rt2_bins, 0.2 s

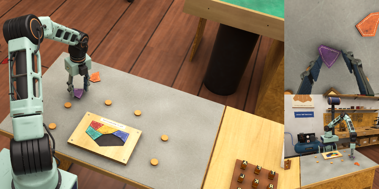R 569 128 33, 0 0 -100, 84 -54 1, 59. Base. Camera -469 -412 1209, 68 17 -71, 34 -94 10

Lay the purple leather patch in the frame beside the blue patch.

0 124 122 142 137 105 105 156 128 128 128
